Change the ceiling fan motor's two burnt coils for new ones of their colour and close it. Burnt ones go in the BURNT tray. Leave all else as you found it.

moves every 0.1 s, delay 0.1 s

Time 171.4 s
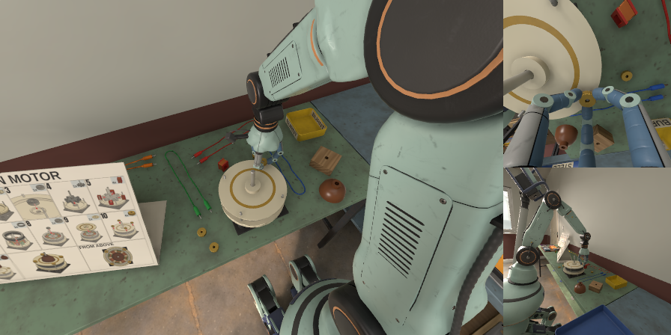C555 R513629347500600500530500595019t500483646i516508645m485509646e538512283 E475555

R500499500500445501500
R500499500500444500500
R500499500500443500500
R500499500500444500500
R500499500500445500500
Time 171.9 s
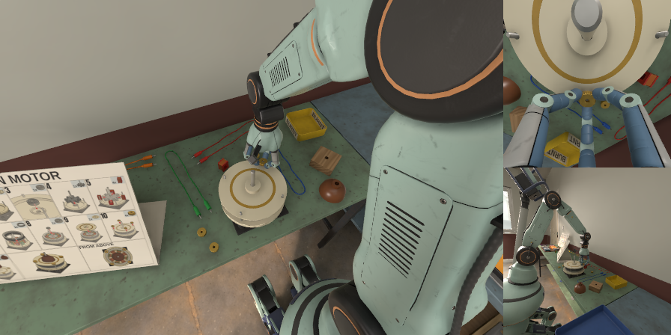C555 R513629347500600500432500573019t500483646i516508645m485509646e538512283 E475555

R499499500500443500500
R499499500500443501500
R500499500500444501500
R500499500500443500500
R499499500500444500500
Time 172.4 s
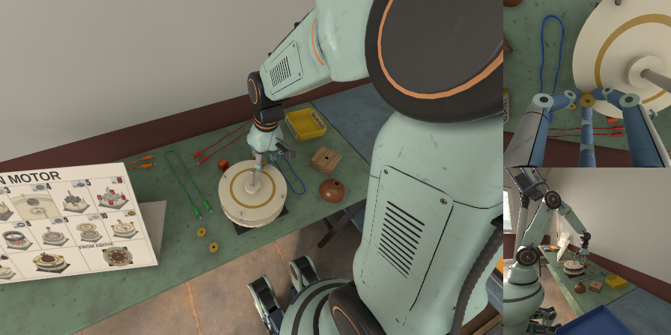C555 R513629347499600500401499486019t500483646i516508645m485509646e538512283 E475555

R499499500500444500500
R500499500500444500500
R500499499500444500500
R500499499500444501500
R500499499500448501500
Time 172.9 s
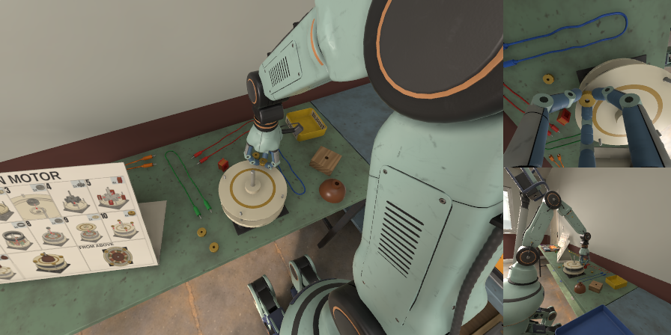C555 R513629347500600500475500403019t500482646i516508645m485508646e538512283 E475555

R500499499500468500500
R500499499500489500500i485493492m516490490
hold
hold
Rt500510495i488495494m513493493
R500500499500505500500t500504498i496498498m504497498
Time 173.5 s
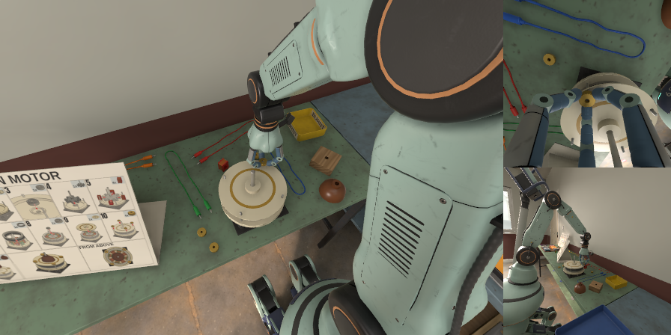C555 R513629347499600500514500401019t500482646i516508645m485508646e538512283 E475555

R500500499500525500500t500499500i501501500m499501500
R500499500500546499500t500497500i503502500m497501500
R500500500500556499500t500496500i503503500m496502500
R500500500500556500500
R500500500500557500500i501501500
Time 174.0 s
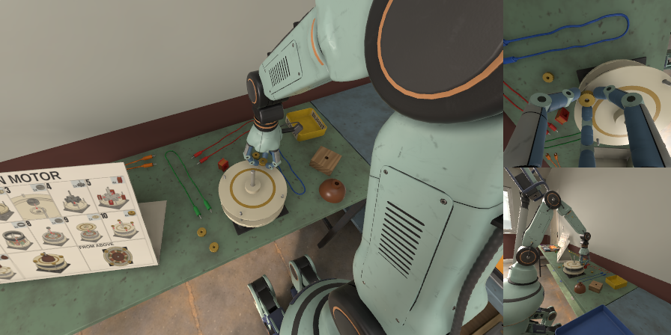C555 R513629347500600500458500409025t500479646i519509646m482510646e538512283 E475555

R500500500500558500500t500499500i501501500m498501500
R500500500500557500500t500499500i501501501m498501500
R500500500499557500500
R500500500499557500500t500499500i501501501m499501500
R500500500500556499500
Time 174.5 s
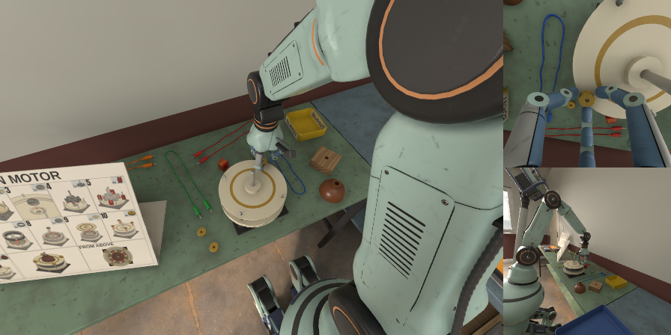C555 R513629347499600500400499495031t500477646i521511646m479511646e538512283 E475555

R500500500500556499500
R500500500500557500500
R500500500500558500500
R500500500500557500500
R500500500500557500500
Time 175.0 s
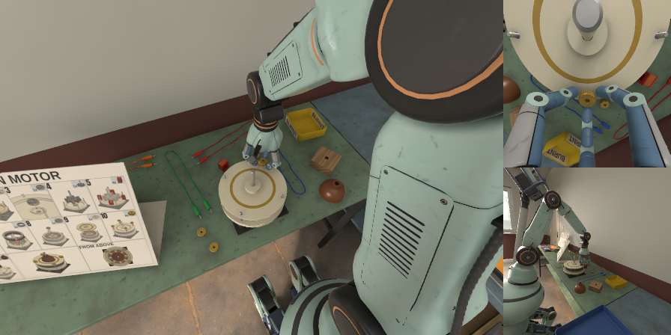C555 R513629347500600500447500585032t500476646i521512647m479512646e538512283 E475555

R500500500500556500500
R500500500500557500500
R500500500500557500500
R500500500500558500500
R500500500500557500500
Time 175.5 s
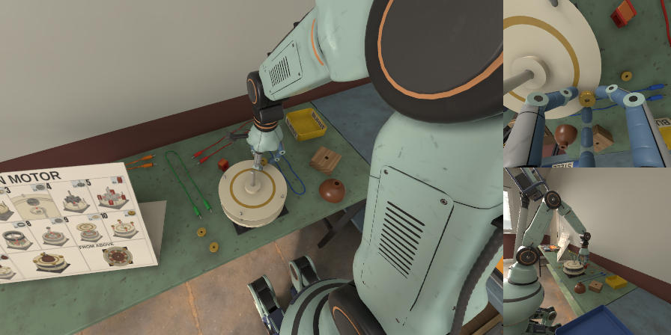C555 R513629347500600500550500586032t500476646i521512647m479512646e538512283 E475555

R500500500500557500500
R500500500500557500500
R500500500500557500500
R500500500499557500500
R500500500499557499500
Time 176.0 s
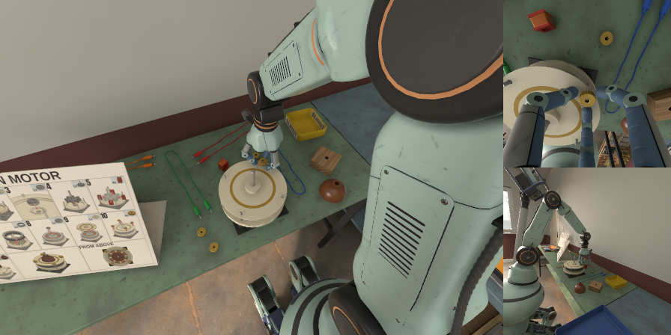C555 R513629347499600501600501496032t500476646i521512647m479512646e538512283 E475555

R500500500500553499500
R500500500501533500500
hold
hold
hold
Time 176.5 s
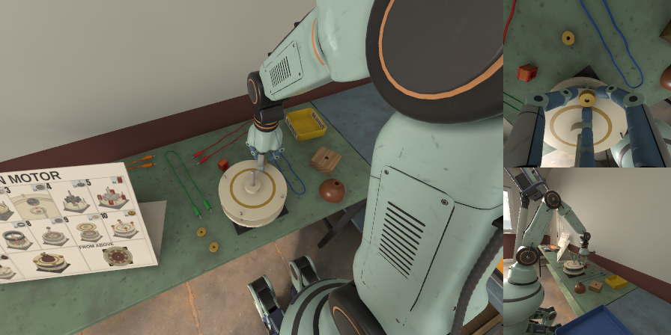C555 R513629347499600501572501431032t500476646i521512647m479512646e538512283 E475555

Rt500504500i495498500m504498500
hold
Rt500504500i495498500
R500500500499499500500t500504500i495497500m504498500
R500500500499495500500t500504500i499499500m504498500
R500500500500489500500t500499500m504498500
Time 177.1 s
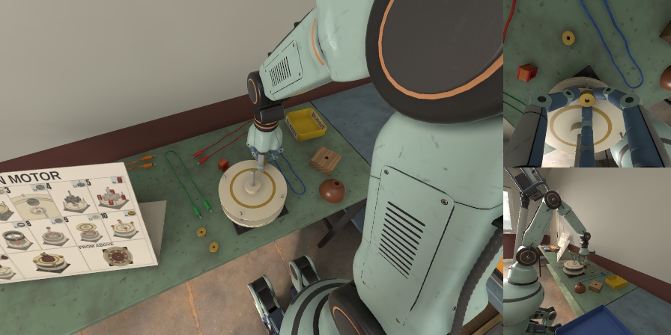C555 R513629347499600500573501431024t500480647i517510647m483510646e538512283 E475555

R500500500501472500500t500502499i496497498m502499499
R500500500500454500500t500508496i489493494m509495495
R500500500500445500500t500512495i484491492m514493492
R500500500500443501500t500512495i483490491m515493492
R500499500500444501500t500512495i482489490m517493491
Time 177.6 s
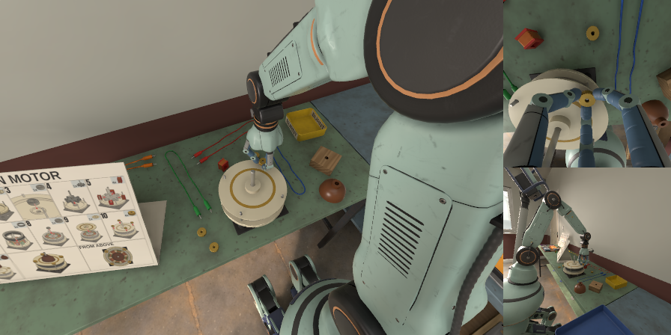C555 R513629347500600500599500488020t500482646i515510647m484507646e538512283 E475555

R500500500500443500500t500512494i482488489m518493490
R500500500500443500500
R500499500500444500500
R500499500500444501500
R500499500500444501500
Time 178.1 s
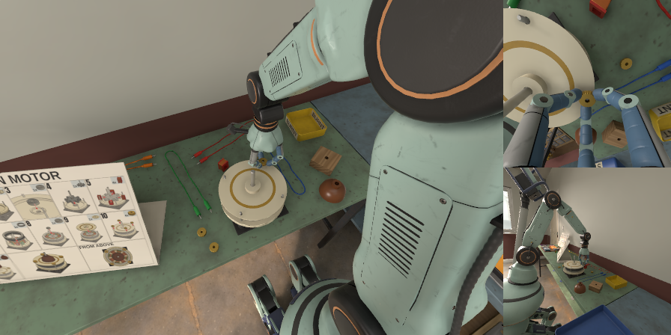C555 R513629347500600500558500581019t500483646i515510646m484507646e538512283 E475555

R500499500500444500500
R499499500500444500500
R499499500500444500500
R500499500500445500500i483487489m519494490
R500499500500443500500
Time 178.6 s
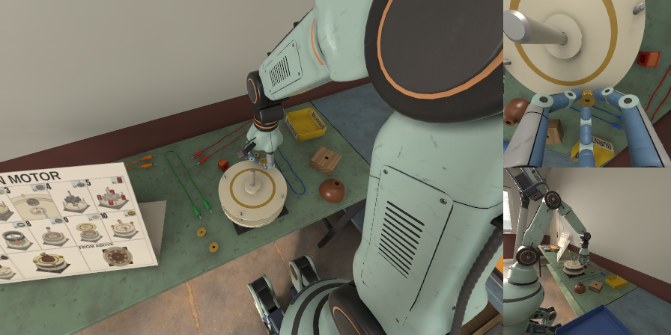C555 R513629347500600500458500591019t500483646i514510646m484507646e538512283 E475555

R499499500500443501500
R499499499500444501500m518495491
R500499499500443500500
R500499499500444500500
R500499499500444500500
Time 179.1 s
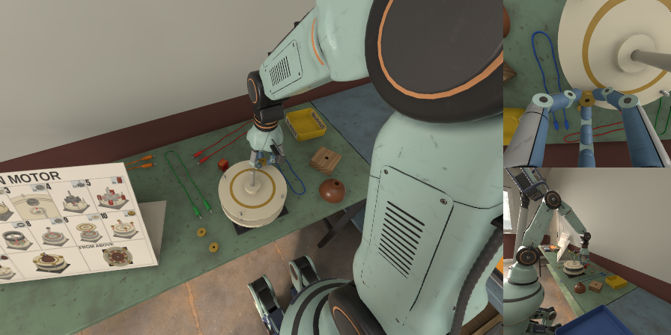C555 R513629347499600500400499507019t500483646i515509646m484507646e538512283 E475555

R500499499500444500500
R500499499500443500500
R500499499500443501500
R500499499500443501500
R500499499501444500500
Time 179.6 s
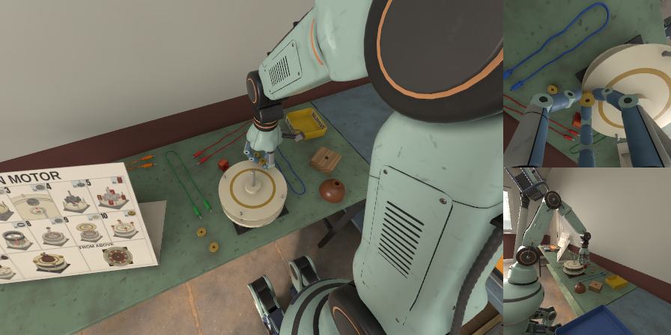C555 R513629347499600500446500416019t500482646i515509646m484507646e538512283 E475555

R500499499501448500500
R500499500500468500500
R500499500500489500500
Rt500508497i487491493m513499495
hold
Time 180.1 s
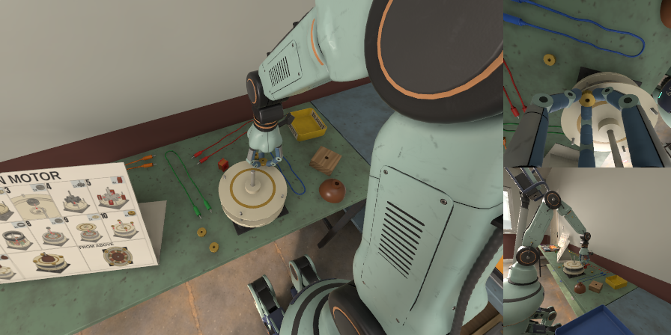C555 R513629347500600500514500401019t500483646i515509647m485508646e538512283 E475555

hold
Rt500509496i486491492
Rt500507497i489493494m510498496
Rt500502499i496498498m503499499
R501500500499504500500t500499500i501500500m499500500
R501500500499524500500t500497500i503501500m497502500
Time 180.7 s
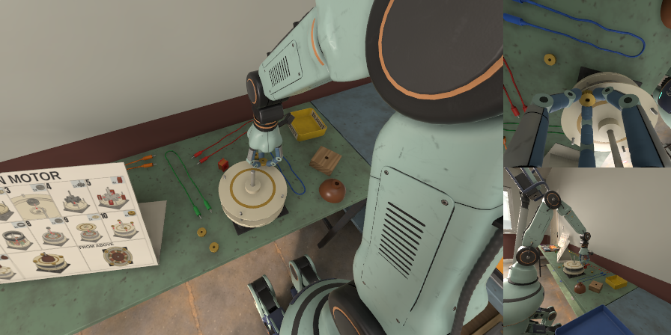C555 R513628347500600501514501401020t500482646i516509647m485509646e538512282 E475555

R500500500500546500500t500495500i504502500m496503500
R500500499500555500500t500495500i505504500m495503500
R500500499500556500500i503503500m497502500
R500500500500557499500i502501500
R500500500500557499500
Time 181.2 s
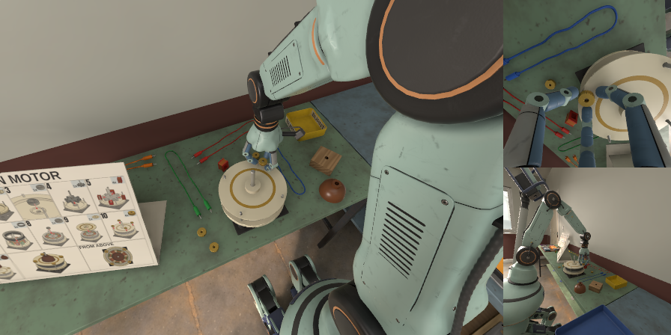C555 R513628347499600500439500421032t500476646i521512647m479512646e538512282 E475555

R500500500500557500500
R500500500500557500500
R500500500499557500500
R500500500499557500500
R500500501500557500500
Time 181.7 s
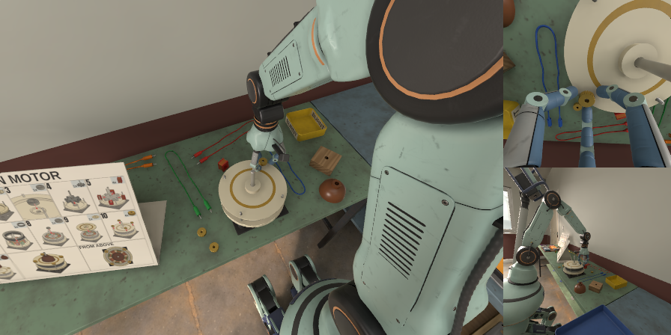C555 R513628347499600500401499516033t500475646i522512647m479512646e538512283 E475555

R500500500500556500500
R500500500500556500500
R500500500500557499500
R500500500500557499500
R500500500500557500500
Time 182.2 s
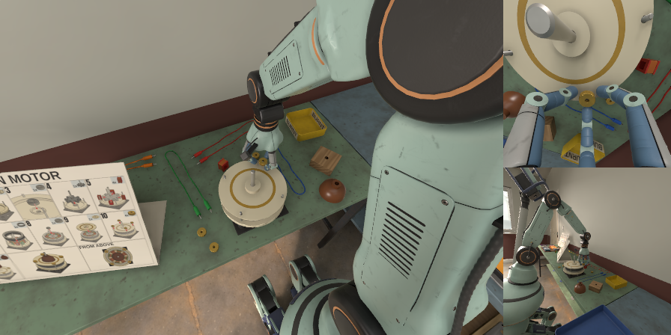C555 R513628347500600500467500594033t500475646i522512647m479512646e538512283 E475555

R500500500500557500500
R500500500500557500500
R500500500500556500500
R500500500500556500500
R500500500500558500500
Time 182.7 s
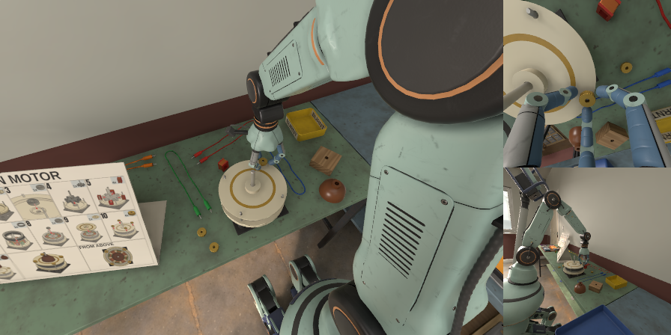C555 R513628347500600500567500574033t500475646i522512647m479512646e538512283 E475555

R500500500500557500500
R500500500500556500500
R500500500500557500500
R500500500500557499500
R500500500500553499500
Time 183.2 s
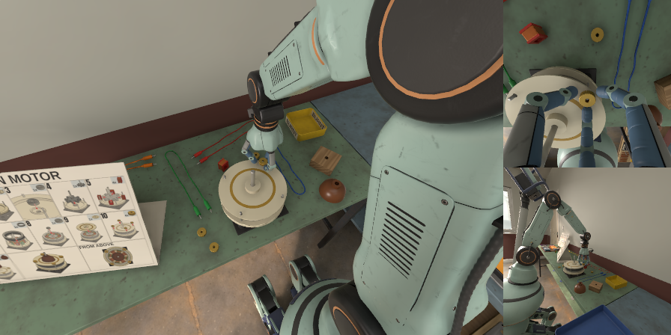C555 R513628347499600500597501475033t500475646i522512647m479512646e538512283 E475555

R500500500500533500500
R500500500500512500500
hold
hold
Rt500505500i495497499m504498500
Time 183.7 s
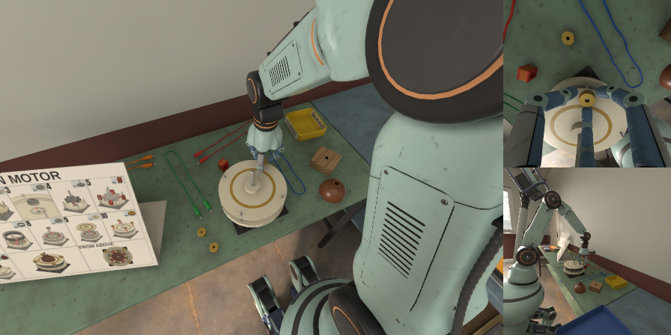C555 R513628347500600500572500430033t500475646i522512647m479512646e538512283 E475555

R500500500500499500500
Rt500505500i495497500m504498500
R500500500500499500500t500505500i496498500m504498500
R500500500500496500500t500505500i496498500m504498500
R500500500500489500500t500499500i499500500m502499500
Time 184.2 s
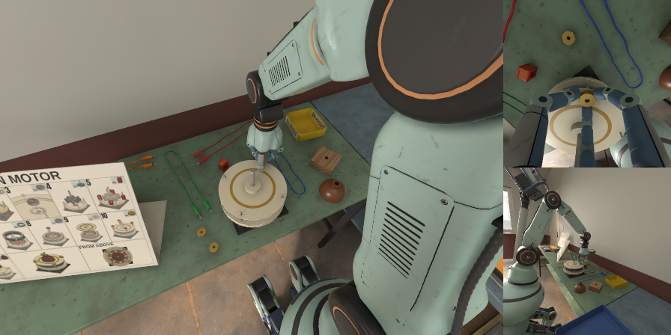C555 R513628347500600500573500432023t500481647i517509647m483510647e538512283 E475555

R500500500500471500500t500505497i493496496m506496496
R500500500500453501500t500510495i487492493m513493493
R500500500500445501500t500511495i486490492m514494493
R500499500500444500500t500511495i485489491m516494492
R500499500500444500500t500512494i484488490m517494491
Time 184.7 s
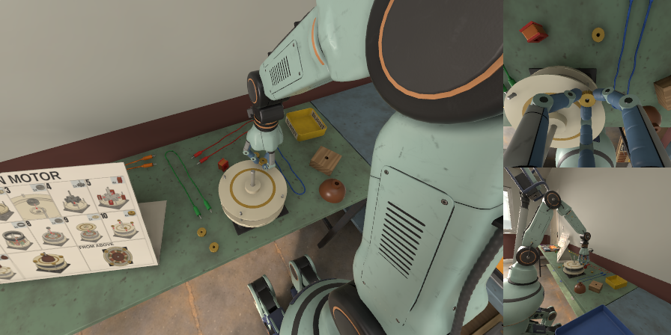C555 R513629347499600500600501499019t500483646i515510646m484507646e538512283 E475555

R500499500500445500500t500513494i483488490m518494491
R500499500500444500500t500512494
R500499500500444501500
R500499500500443501500
R500499500500443500500
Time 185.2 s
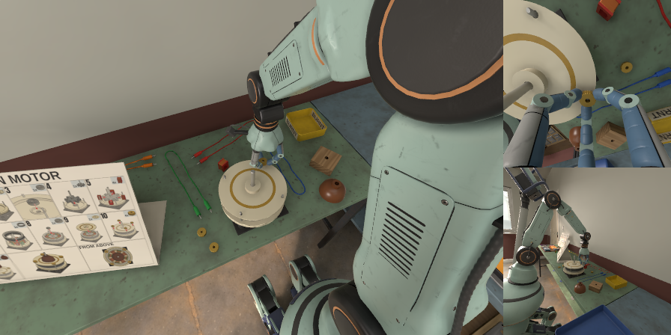C555 R513629347499600500550500587019t500483646i515510646m484508646e538512282 E475555

R499499500500444500500
R499499500500444500500i484487490m518494491
R499499500500444500500
R499499500500444500500
R499499500500445501500
